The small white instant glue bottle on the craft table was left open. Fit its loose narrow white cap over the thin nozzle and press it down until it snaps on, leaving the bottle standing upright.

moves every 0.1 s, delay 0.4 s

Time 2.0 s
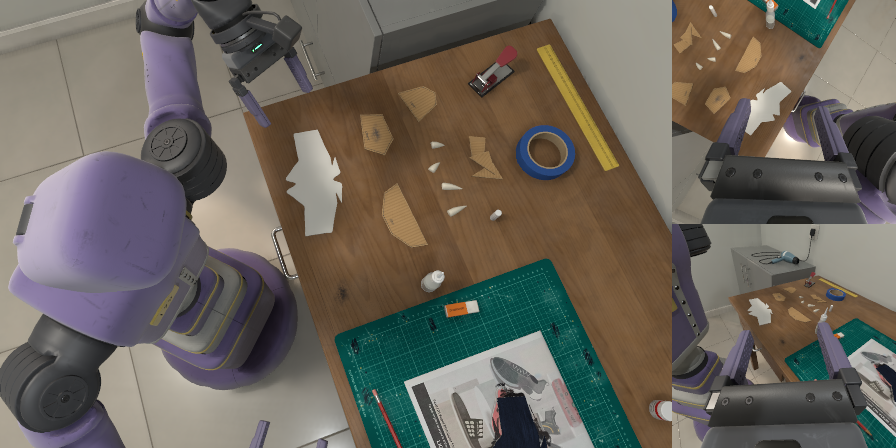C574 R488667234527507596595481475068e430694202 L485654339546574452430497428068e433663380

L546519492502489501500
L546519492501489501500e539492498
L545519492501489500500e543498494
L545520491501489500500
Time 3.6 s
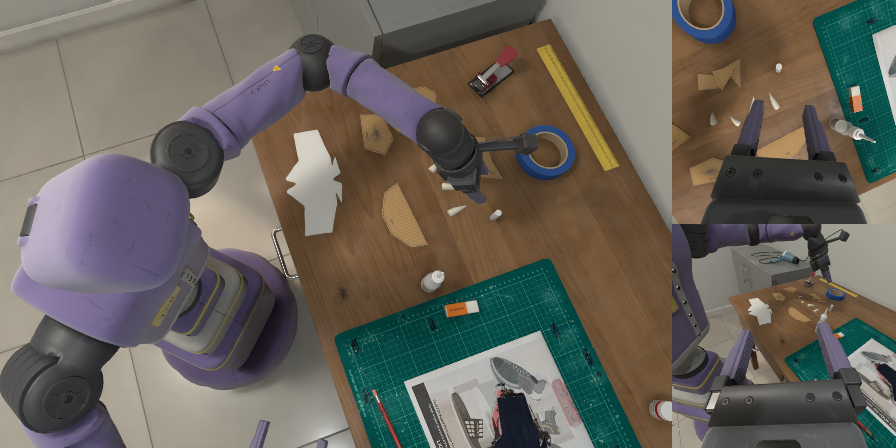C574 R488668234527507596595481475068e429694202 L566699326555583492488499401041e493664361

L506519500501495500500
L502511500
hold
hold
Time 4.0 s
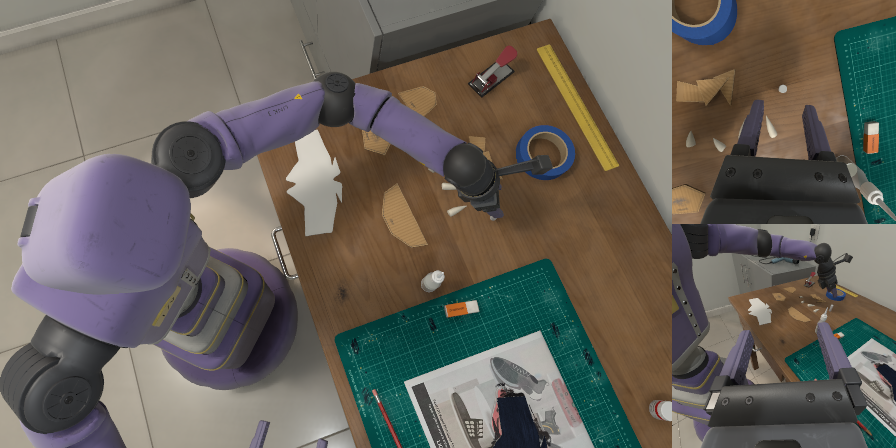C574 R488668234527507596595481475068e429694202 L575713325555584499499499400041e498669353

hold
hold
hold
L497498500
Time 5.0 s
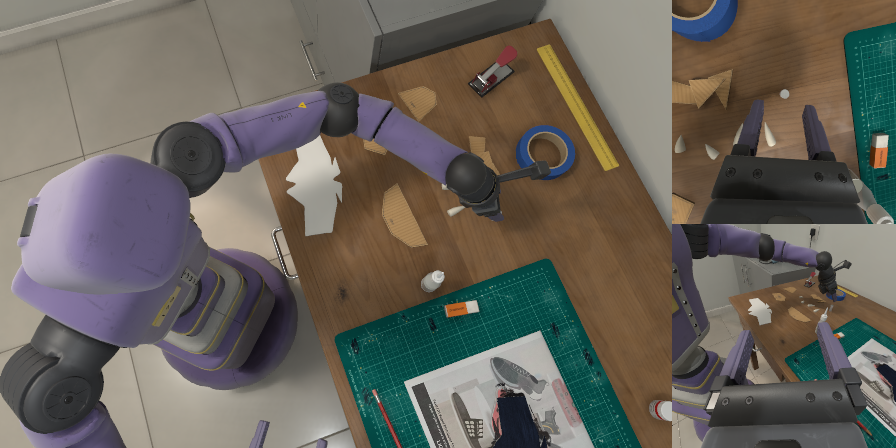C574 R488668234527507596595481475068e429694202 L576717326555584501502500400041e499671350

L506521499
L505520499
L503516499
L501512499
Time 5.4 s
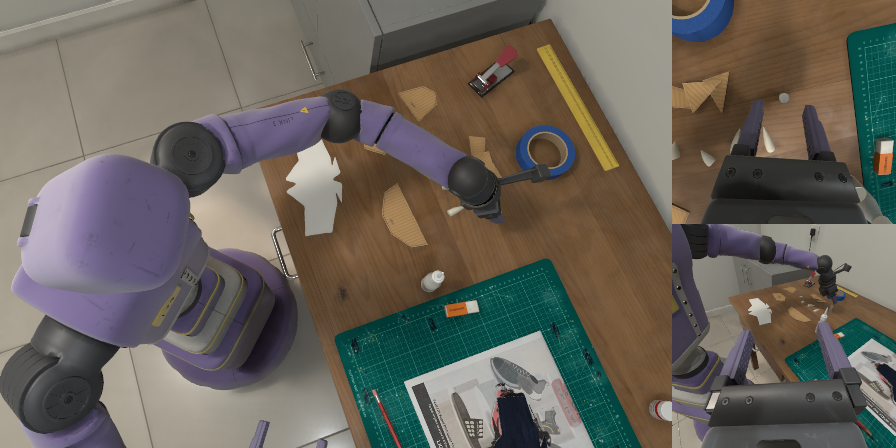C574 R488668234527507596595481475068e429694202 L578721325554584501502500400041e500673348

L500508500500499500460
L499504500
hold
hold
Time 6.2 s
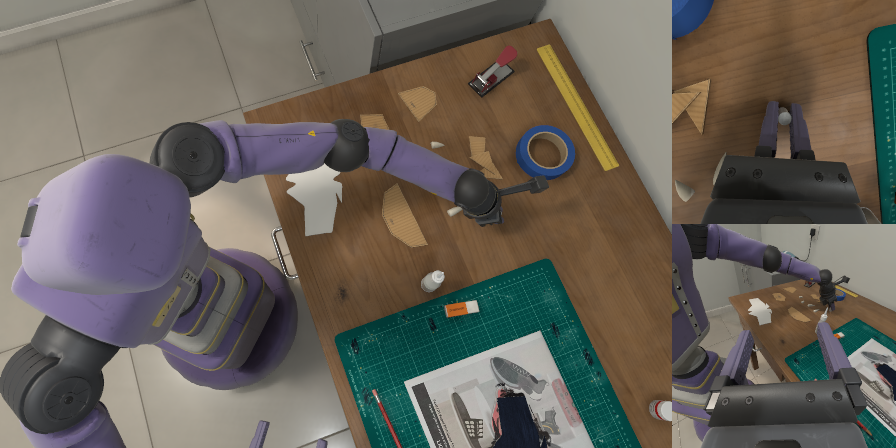C574 R488668234527507596595481475068e429694202 L582732325554584501503500400012e502677338

hold
L497491500
L497481499
L495470498500501500500
L493461495500502500500e501482512
L488455490500505500500
L483453485500507500500
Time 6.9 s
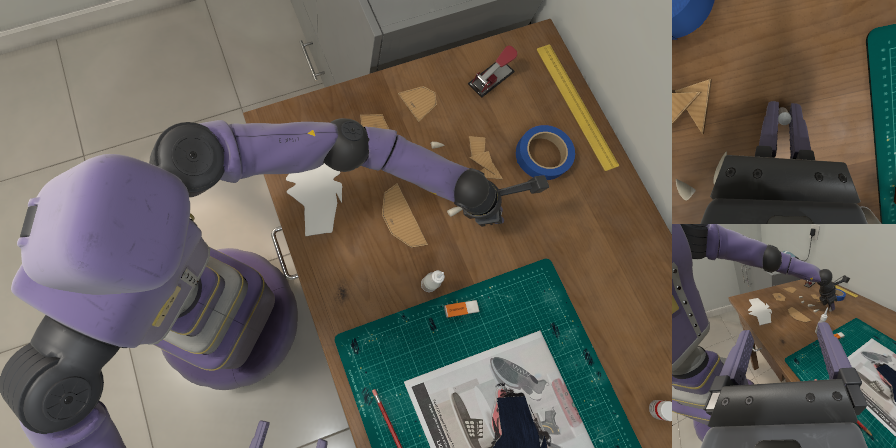C574 R488668234527507596595481475068e429694202 L582729325554584502503500400012e502676339

L477457480500508501500
L472463474500508501500
L468471469500509500500
L465478466499509500500
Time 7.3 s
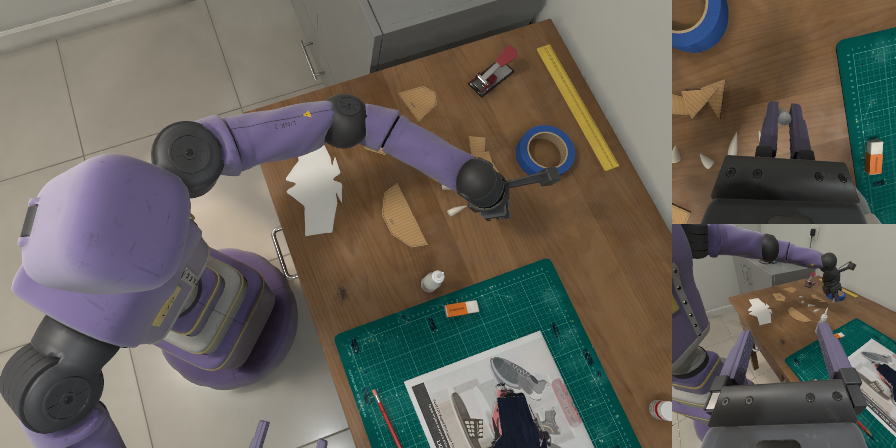C574 R488668234527507596595481475068e429694202 L578712322555584499498500400012e501668348

L462486464499508501500
L462492464500508501500
L466497468500508501500
L472500474500506501500
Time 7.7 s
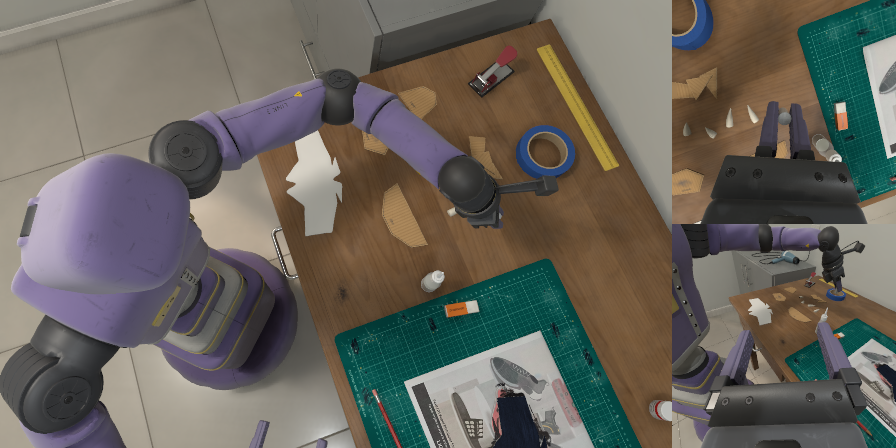C574 R488668234527507596595481475068e429694202 L568698312554584493487501401012e499664352

L480502482500504501500
L487502488499503500500
L493500494499502500500
hold
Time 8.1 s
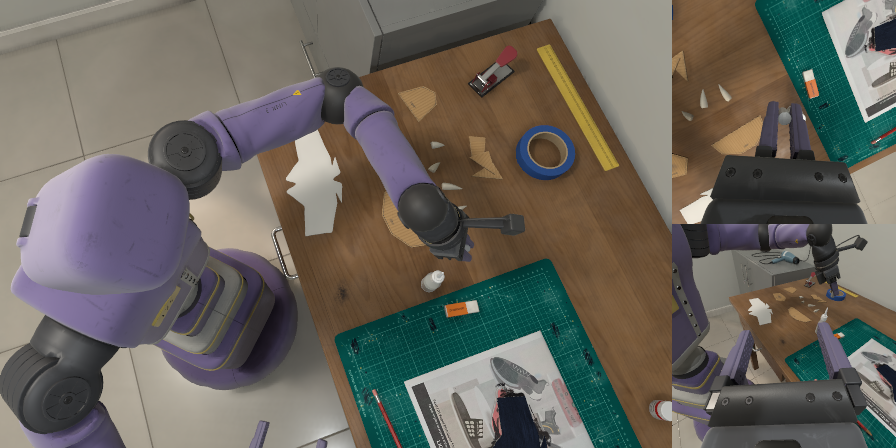C574 R488668234527507596595481475068e429694202 L551694295553584486474501403012e500664350

hold
L498500501
hold
hold
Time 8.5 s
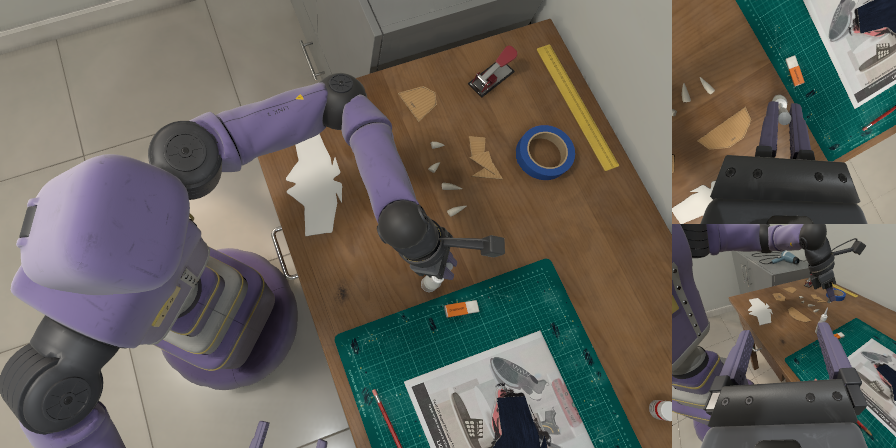C574 R488668234527507596595481475068e429694202 L547695291552584484470500404012e500665350

L501506499
L502512499
L501513500
L499510500
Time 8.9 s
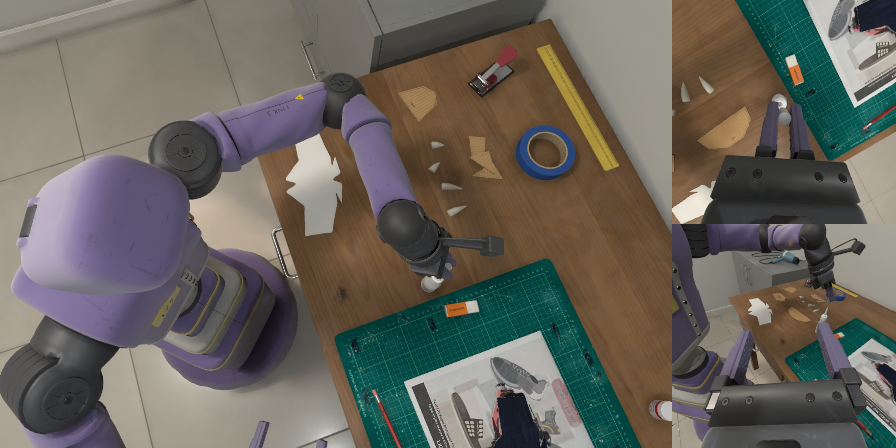C574 R488668234527507596595481475068e429694202 L547695291552584484470500404012e500665350

L498511500
L498512500
L499512501
L499511500
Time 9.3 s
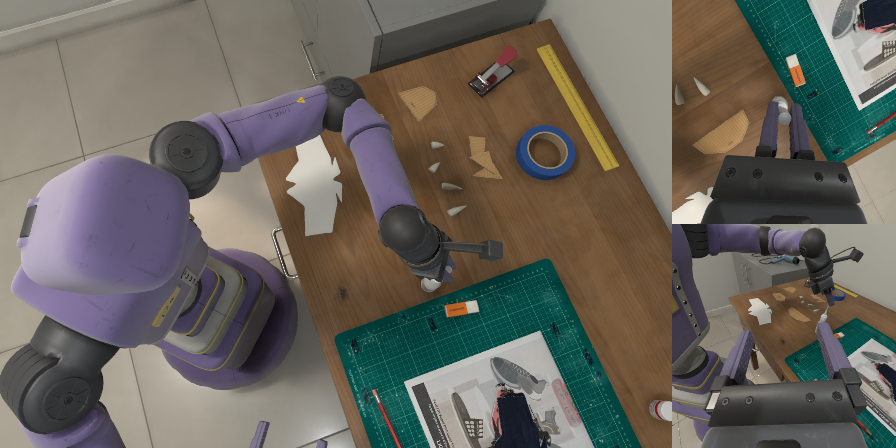C574 R488668234527507596595481475068e429694202 L547701290552584484470500404012e500667349

L499509500
L498507500e501500498
L499506501
L499506501
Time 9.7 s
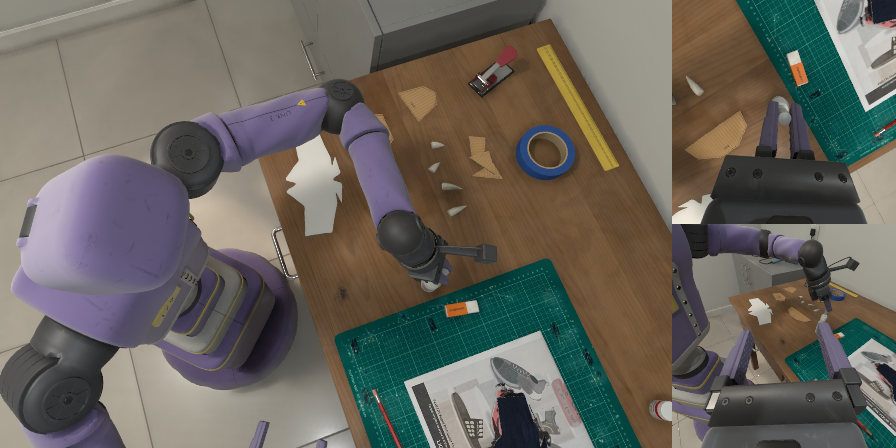C574 R488668234527507596595481475068e429694202 L547706290552584484470500404012e500669350

L499507501
L499507500
L499504500
L499501501
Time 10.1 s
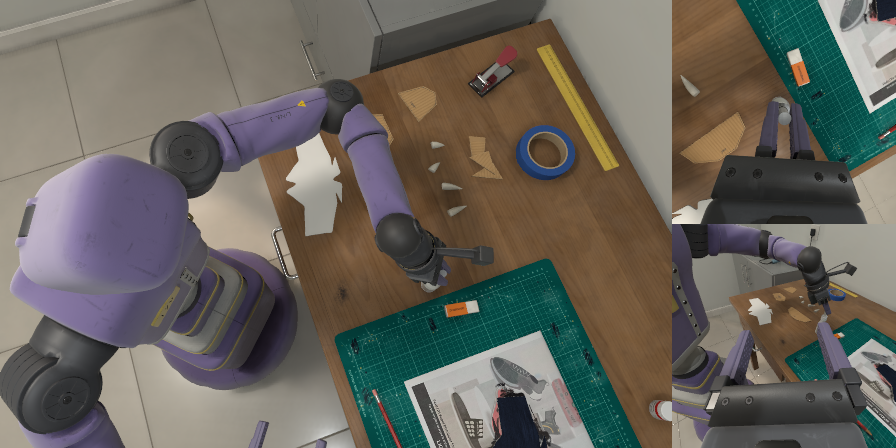C574 R487667234527507596595481475068e429694202 L547708290552584484470500404012e500669350

R500499501 L499498500
L499496500
hold
L498497501
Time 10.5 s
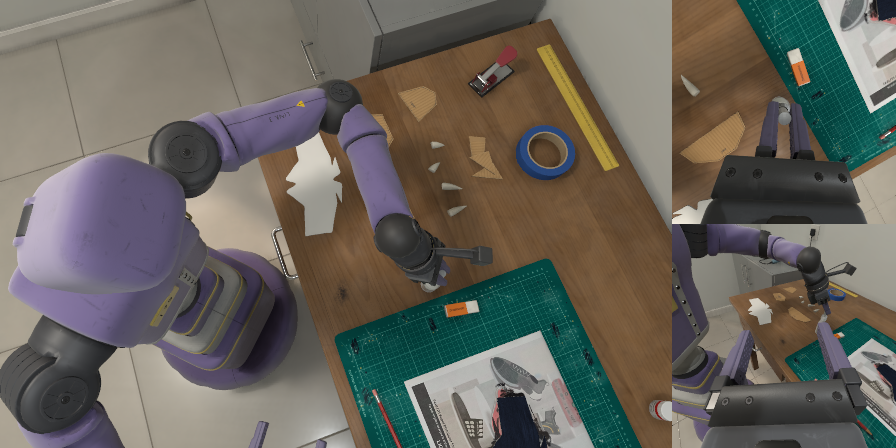C574 R488668234527507596595481475068e429694202 L547708290552584484470500404012e500669350

hold
hold
L499501500
L499503500
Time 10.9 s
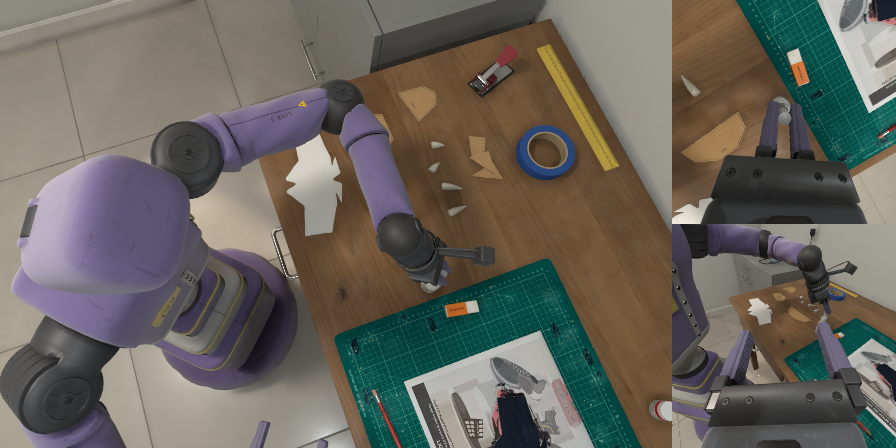C574 R488668234527507596595481475068e429694202 L547707290552584484470500404012e500669350

hold
L498501500500500500530
hold
hold
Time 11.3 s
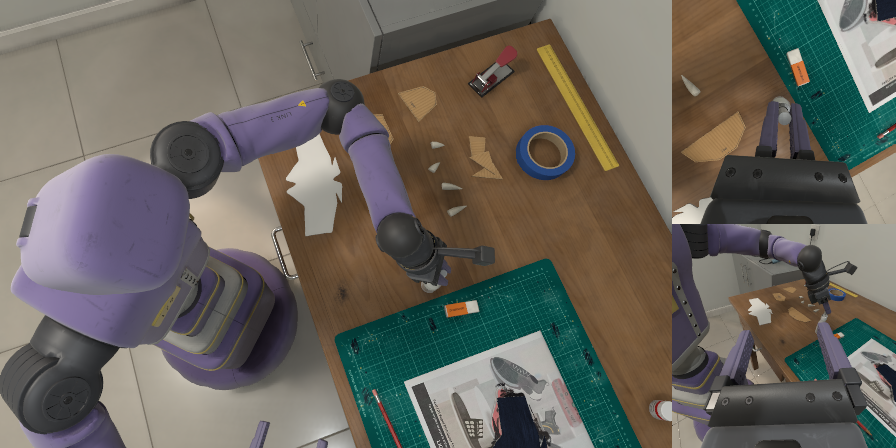C574 R488668234527507596595481475068e429694202 L547708290552584484470500404012e500669350

hold
L499499501
hold
L499498500
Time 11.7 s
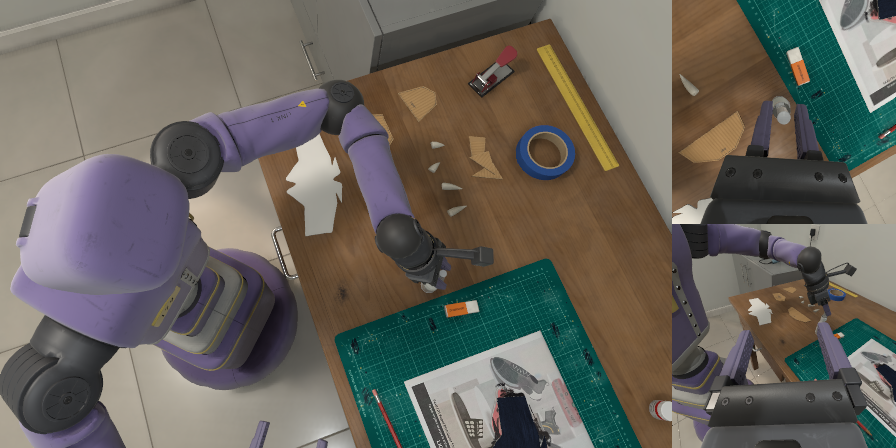C574 R488668234527507596595481475068e429694202 L547708290552584484470500404037e500669349

L498492500
L497484501
L494474502
L491467503
L487465505
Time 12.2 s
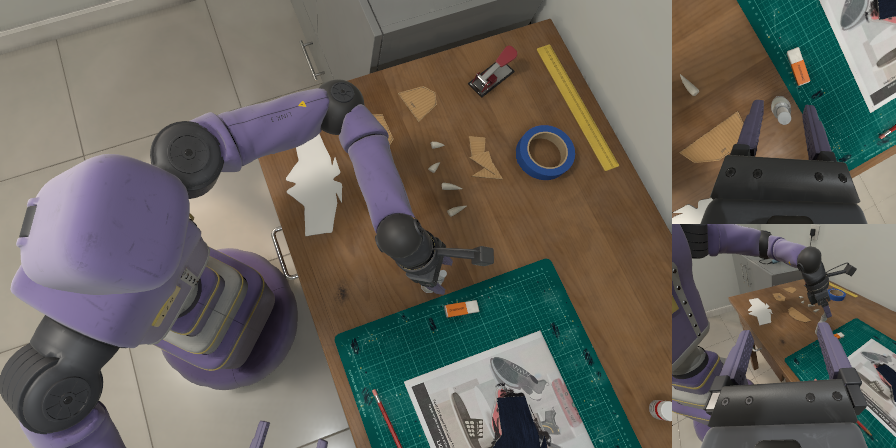C574 R488668234527507596595481475068e429694202 L547708290552584484470500404042e500669350

L484467505
L484473505
L487480505
L492489503
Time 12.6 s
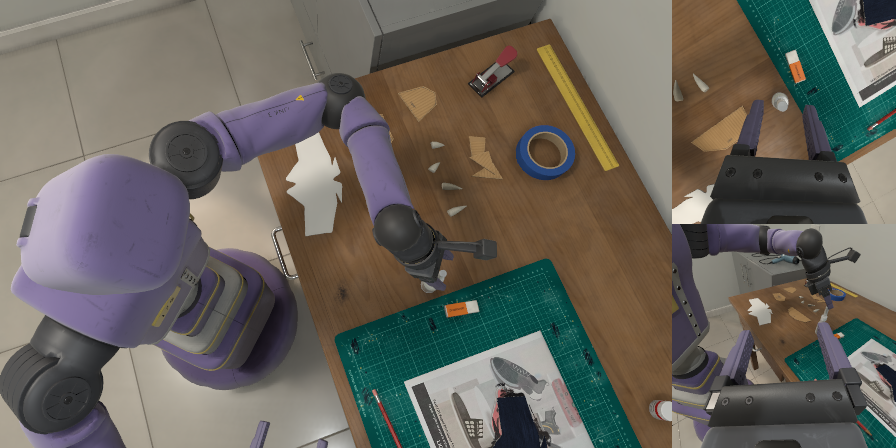C574 R488668234527507596595481475068e429694202 L544696291552584484470500404042e499664351

hold
hold
hold
hold
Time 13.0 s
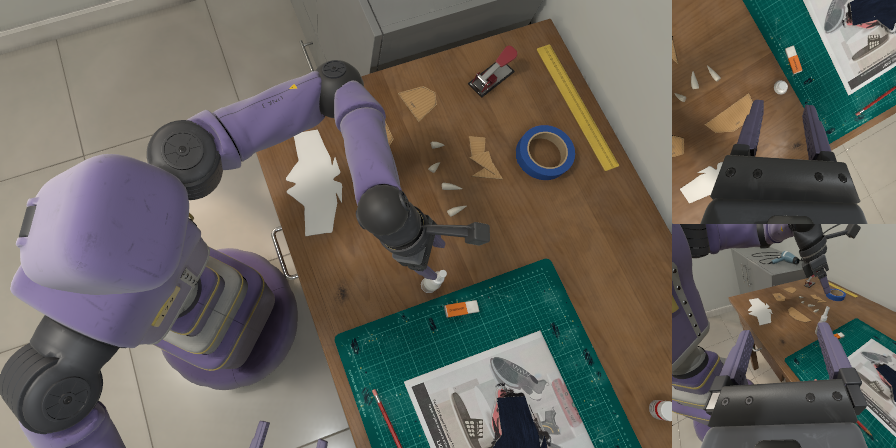C574 R488668234527507596595481475068e429694202 L539685293552584484470500405042e499661353

hold
hold
hold
hold
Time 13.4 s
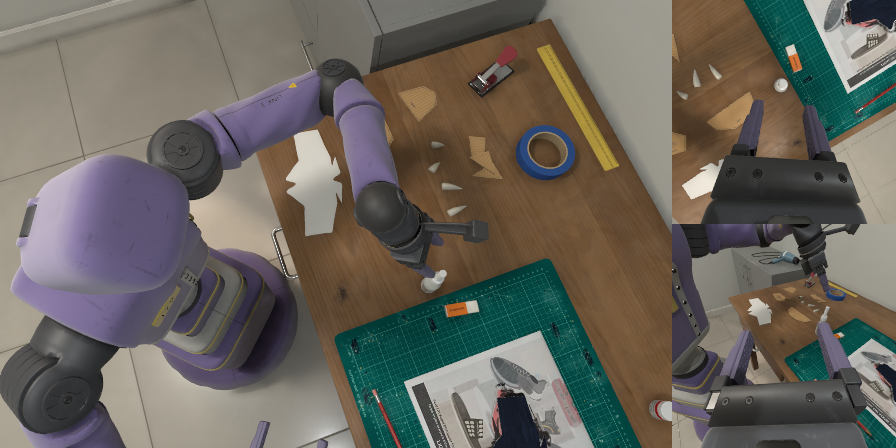C574 R488668234527507596595481475068e429694202 L538685293552584484470500404042e499661353

hold
hold
hold
hold
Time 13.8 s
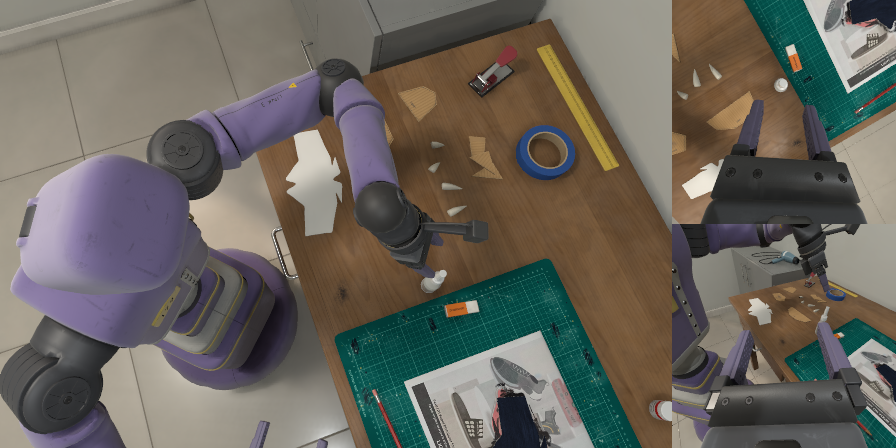C574 R488668234527507596595481475068e429694202 L538685293552584484470500404042e499661353

done
